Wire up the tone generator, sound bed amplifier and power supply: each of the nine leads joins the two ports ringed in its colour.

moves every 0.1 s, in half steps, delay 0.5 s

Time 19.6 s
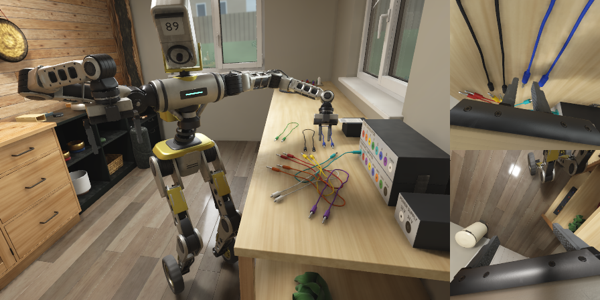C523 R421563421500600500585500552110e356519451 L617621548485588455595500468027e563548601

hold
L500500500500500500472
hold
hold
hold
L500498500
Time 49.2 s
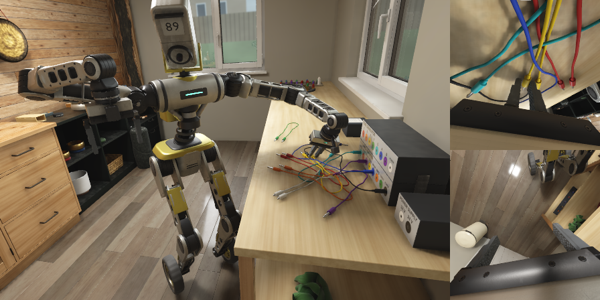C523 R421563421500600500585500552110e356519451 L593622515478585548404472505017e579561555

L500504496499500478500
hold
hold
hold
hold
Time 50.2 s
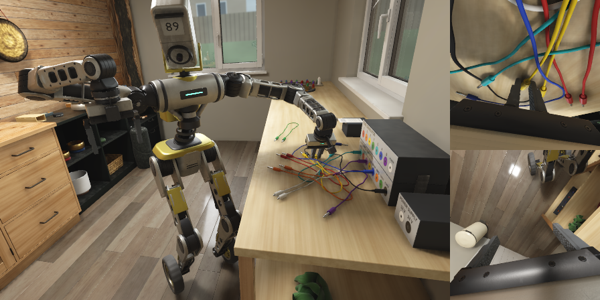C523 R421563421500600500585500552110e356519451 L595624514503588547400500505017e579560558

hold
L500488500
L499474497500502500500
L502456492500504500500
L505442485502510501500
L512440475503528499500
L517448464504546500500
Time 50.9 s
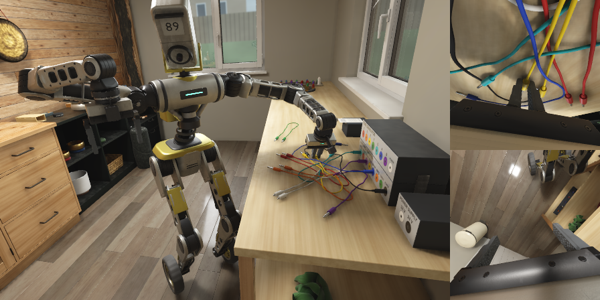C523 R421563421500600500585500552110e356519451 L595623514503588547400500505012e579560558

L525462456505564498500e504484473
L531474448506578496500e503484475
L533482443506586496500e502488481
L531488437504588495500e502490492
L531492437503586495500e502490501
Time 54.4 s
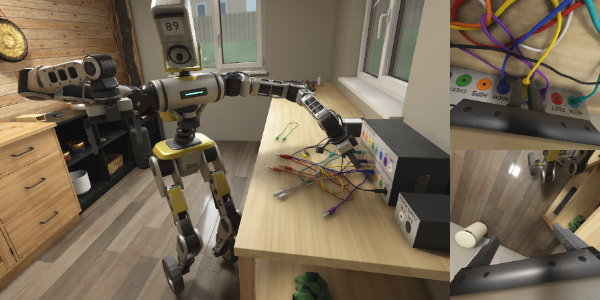C523 R421563421500600500585500552110e356519451 L624618474556582487523500597012e580557551

L505498498
L498498499
L496498498
hold
hold
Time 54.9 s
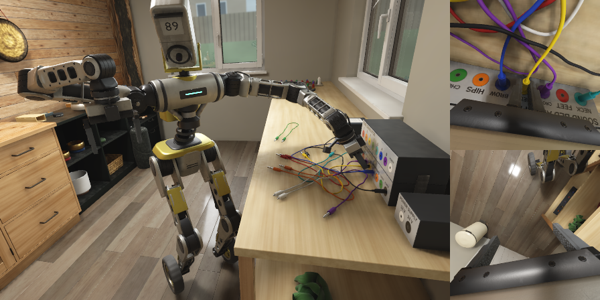C523 R420563421500600500585500552110e356519451 L629618473555583488522499597012e580557547

L500500500500500500500
hold
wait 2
L500500500500500500516
hold
hold
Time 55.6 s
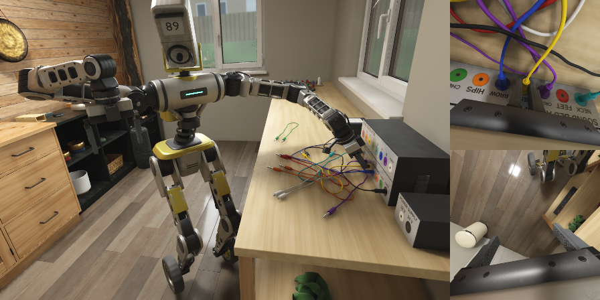C523 R421563421500600500585500552110e356519451 L629618473556582488522500598012e580557548

hold
L497496501
L490488502
L483474503500502500500
L473460505499502502500
L456452509501506512500
L432452513508512526500
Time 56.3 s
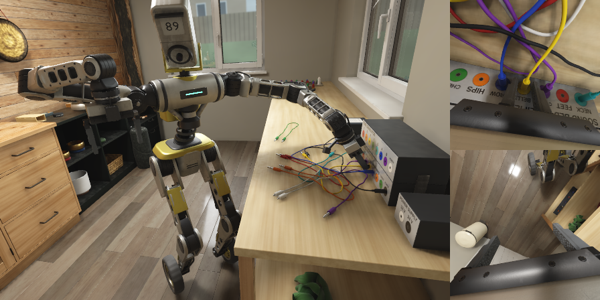C523 R421563421500600500585500552110e356519451 L629618473556582488522500598028e580557548

L409460515514518542500
L388474519521524556500
L374484521525530565500
L367494525531534567500
L366502528535534567500e500502462
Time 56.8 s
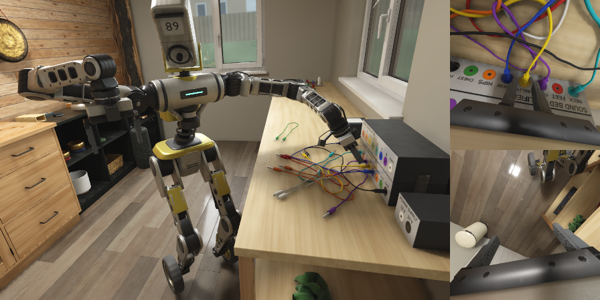C523 R421563421500600500585500552110e356519451 L620608474550585486526500597028e581553553

L369510530540532567500e497510448
L379514528542530561500e493522444
L398522526539526549500e490526445
L423526519530520536500e491518458
L455522512519512522500e494508471
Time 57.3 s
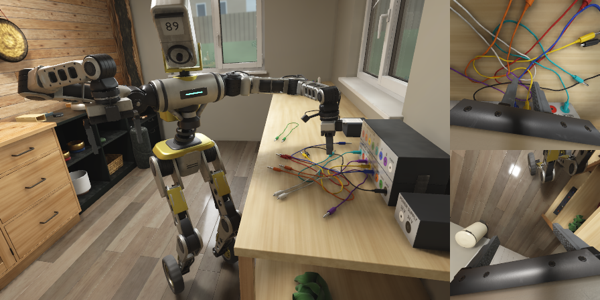C523 R421563421500600500585500552110e356519451 L592603479504600498547500588028e581551552

L477514507510506511500e497502483
hold
hold
hold
L498514504500504500500
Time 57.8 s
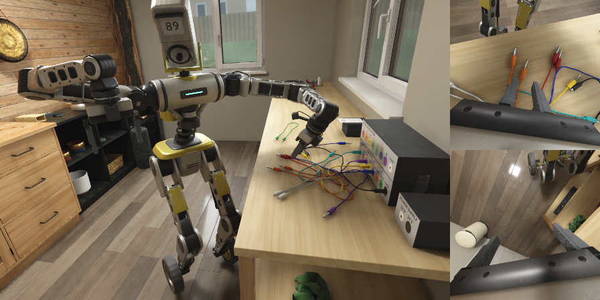C523 R421563421500600500585500552110e356519451 L563607487461585536568500574028e579555539

L496530509500508500500
L494542513500510500500
L494546513500510500500
L496542509500506500500
L498534504
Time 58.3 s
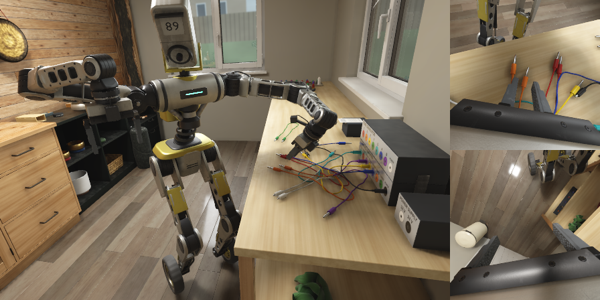C523 R421563421500600500585500552110e356519451 L560609488458581541570500571028e579556537

L500524500
L500516500500502500500
L500508500
hold
hold
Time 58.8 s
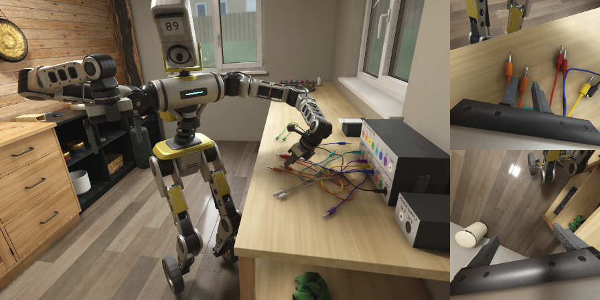C523 R421563421500600500585500552110e356519451 L559619490461581544575500566028e578560537

L500500500500498500471
hold
L500500500500500500500
hold
L500498500
L501488498
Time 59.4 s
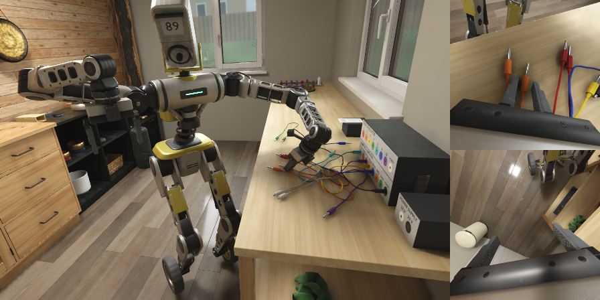C523 R421563421500600500585500552110e356519451 L559623490461581544575500566028e577561536

L503474497
L507454494500504500500
L513440491500512500500e505464485
L525440483500532500500e501444465
L536450479500550500500e494438447
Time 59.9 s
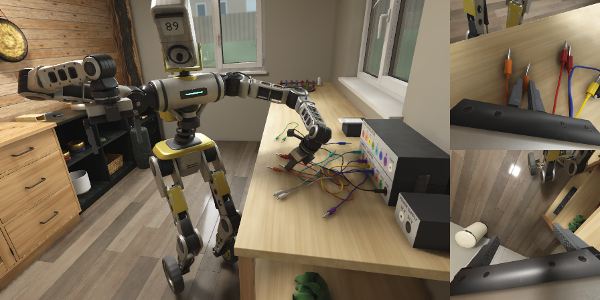C523 R421563421500600500585500552110e356519451 L559623490461581544575500566012e577561536

L549462474500568500500e484434433
Re500498500 L558472470500582500500e475434429
L562480465501590498500e472440436
L563484463501590498500e476460456
L564486461500590500500e484470477
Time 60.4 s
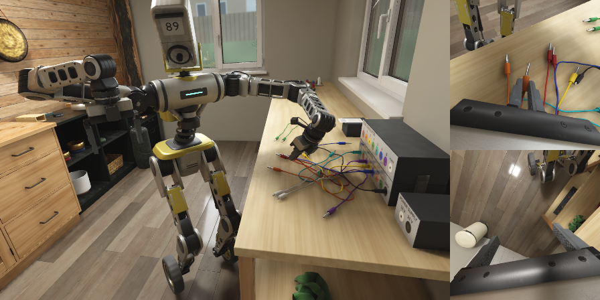C523 R421563421500600500585500552110e356519451 L564609487472581551588501548012e577550530

L563492459499590502500
L560496455500590500500
L559498454498590499500
L559502454498590499500
L555506453500590500500
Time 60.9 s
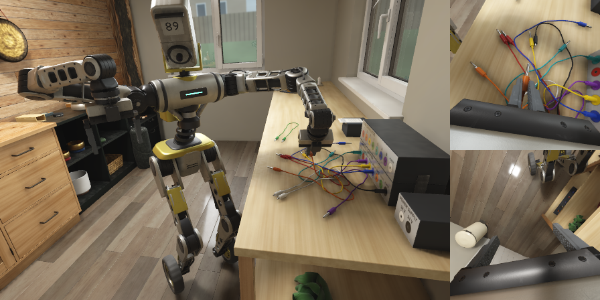C523 R421563421500600500585500552110e356519451 L581603477518581556595500469012e571537516

L554510450500590500500
L551514451500586500500
L545516459500574500500
L539516467499558502500e512506527
L532514477499536502500e506502516
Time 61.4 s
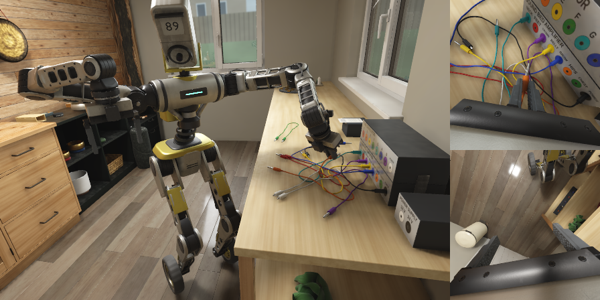C523 R421563421500600500585500552110e356519451 L596603466552581528548500412012e572534518

L521510488498516499500
L511506496498506499500
hold
hold
hold
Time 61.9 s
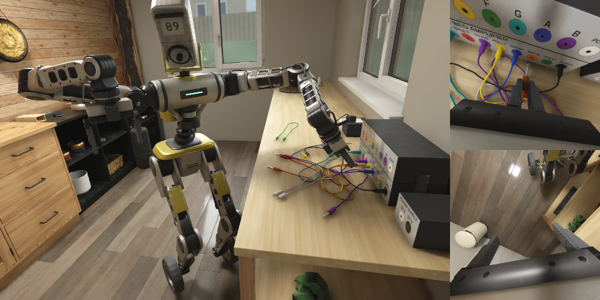C523 R421563421500600500585500552110e356519451 L609606454557581489480501402012e577535528

hold
L505518498
L511538496
L515548496502498501500
L515542496
L515526496
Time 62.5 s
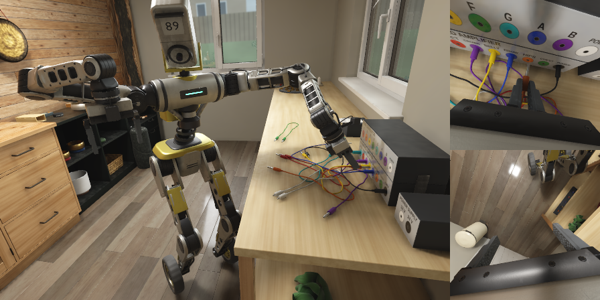C523 R421563421500600500585500552110e356519451 L610607454557581487478500403012e577536528

L519510498
L520500496
L518500495
L511500496
hold
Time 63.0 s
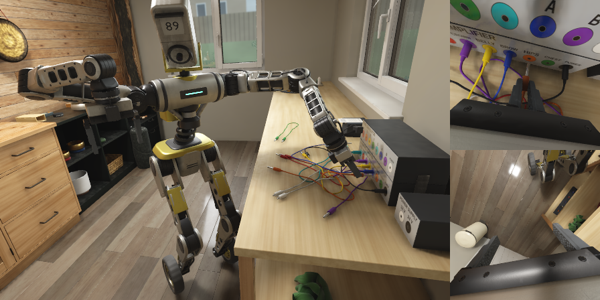C523 R421563421500600500585500552110e356519451 L613617453557581488479501402012e576541524

hold
hold
L520500496
L537500491
L537500491
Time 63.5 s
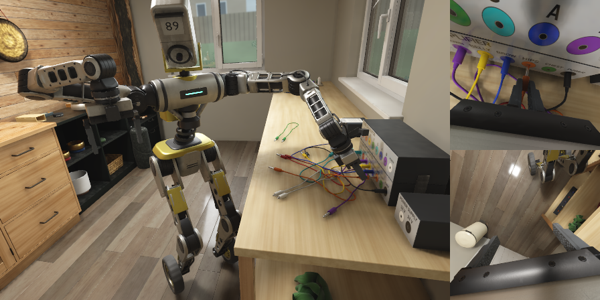C523 R421563421500600500585500552110e356519451 L618617452557581488479501402012e576542523

L537500491
L535500492
L532500493
L520500494
L508500497
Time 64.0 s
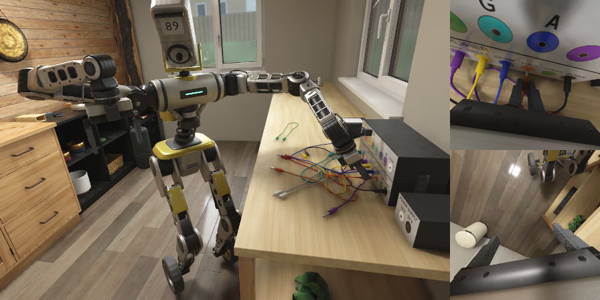C523 R420563421500600500585500552110e356519451 L620617451556582489479501402012e575543522

L507500499
hold
hold
L516500494
L523500493
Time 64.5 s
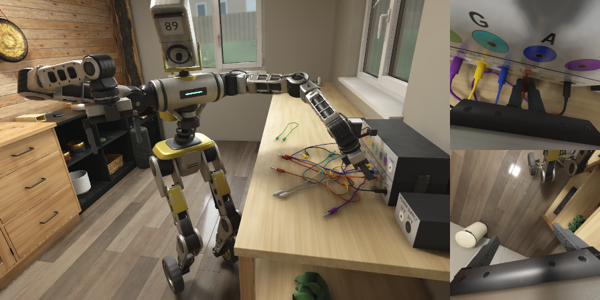C523 R420563421500600500585500552110e356519451 L622617451555583489479501402012e575544521

L525500494
L525500494
hold
hold
hold
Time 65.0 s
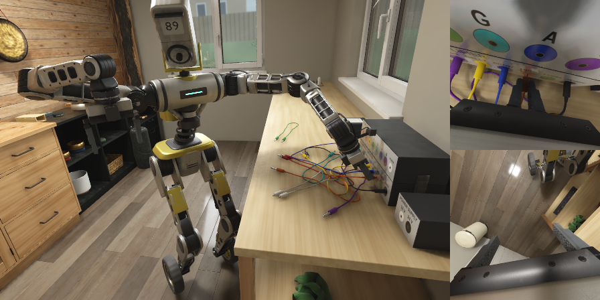C523 R420563422500600500585500552110e356519451 L622617451556582489479501402012e574544521

L525500494
L528500493
L527500495
hold
hold
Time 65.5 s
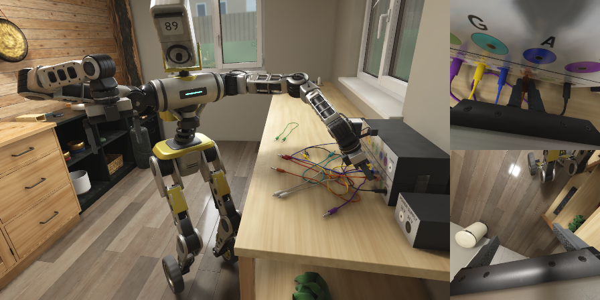C523 R420563422500600500585500552110e356519451 L623617451555583489479501402012e574544521

L529500494496500494500
L536498493
hold
hold
hold
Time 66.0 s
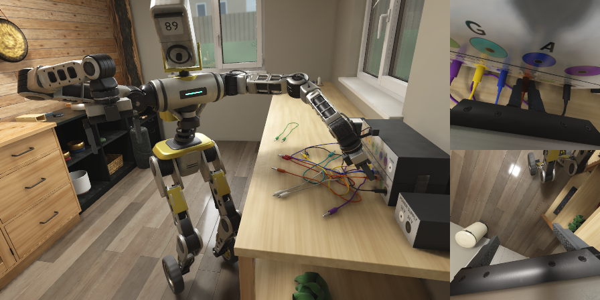C523 R420563422500600500585500552110e356519451 L624617451555583489479501402012e574545521

L512500497497500497500
L496500498497500501500
L494500499
L494500499
hold
hold
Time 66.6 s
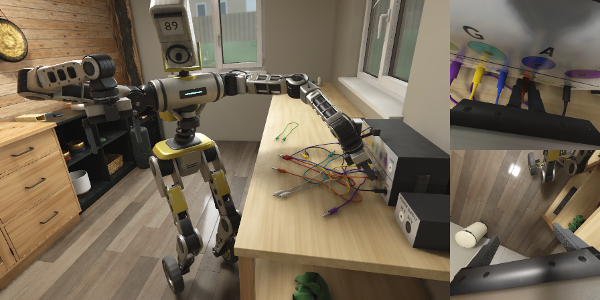C523 R420563422500600500585500552110e356519451 L624617451554583489479501402012e574545520

L500500500
hold
hold
hold
L498500499500500500511
hold
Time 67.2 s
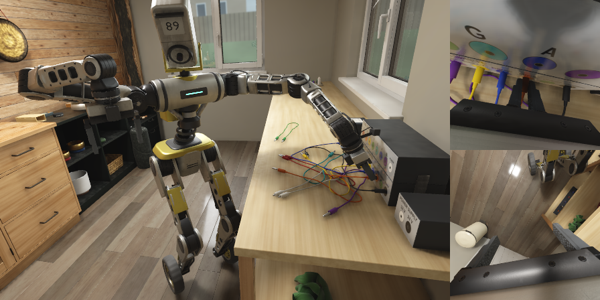C523 R421563421500600500585500552110e356519451 L624617451554583488479500402012e575545521

L499498502
L495492502
L486484502
L472468507500502504500
L464456516502504510500
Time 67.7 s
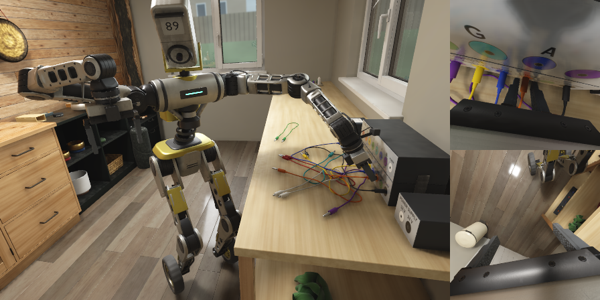C523 R421563421500600500585500552110e356519451 L624617450554583488479500402023e575545521

L450454532505508522500
L434460547511516538500
L423470568516524551500
L413480583520530558500e513488568
L409486592521534549500e509488572
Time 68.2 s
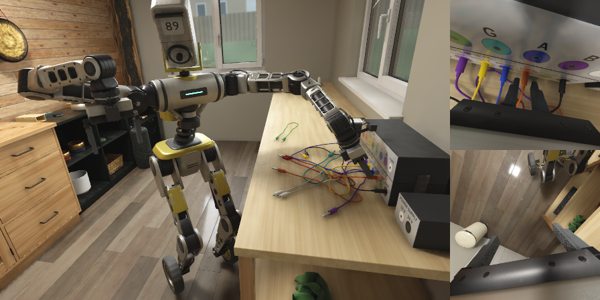C523 R421563421500600500585500552110e356519451 L619611452551585488477500403023e576540526

L407490596518536537500
L407498600516536527500
L408504603515538520500
L408512605521538525500
L407518607532538535500e497510536
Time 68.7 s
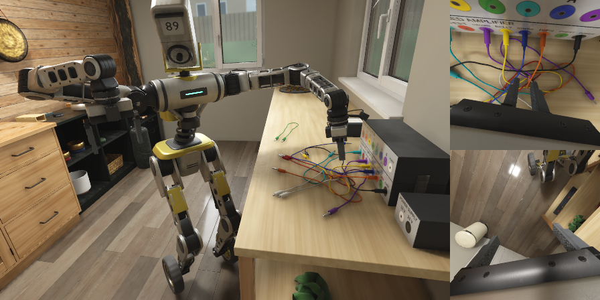C523 R421563421500600500585500552110e356519451 L598603471510599495456500410023e580535544

L418522597538532537500e499504513
L432524581538526533500
L454522556529518524500
L474518532518510513500
L489512515508504506500
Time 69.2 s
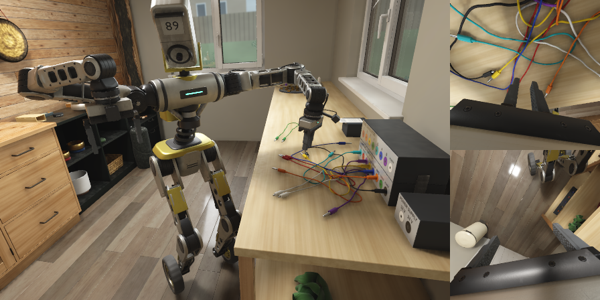C523 R421563421500600500585500552110e356519451 L573605499486598515427500431023e580538562

hold
hold
hold
hold
hold
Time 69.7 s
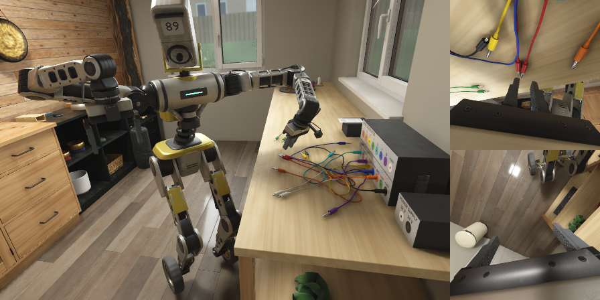C523 R421563421500600500585500552110e356519451 L562610512473588539418500443023e581540560

L501500498
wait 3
L496516505509502486494
L491530509519502473500
L489534510521500470500
L491534511518500471500
L498534510511500481500
L504532506505500494500
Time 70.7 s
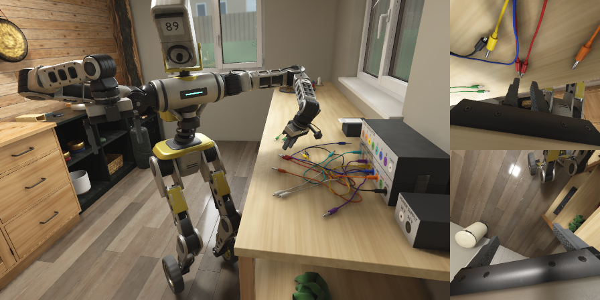C523 R421563421500600500585500552110e356519451 L562610512474588539418501443023e581540559

L506524505
L504516502
hold
L497504497
L492504494
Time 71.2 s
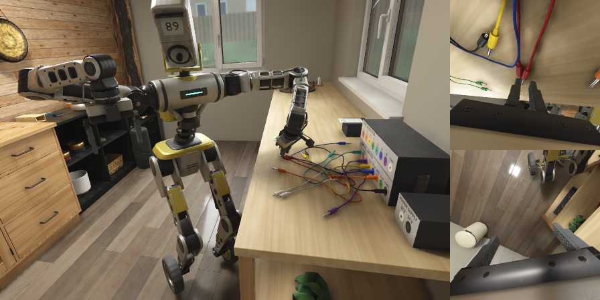C523 R421563421500600500585500552110e356519451 L560619515494585552421528445017e581542549

L486504491498500504500e497498488
L491504491490500513500e500496513
L497506492482500525500e501500536
L500504496479500530500
L503506497480500528500
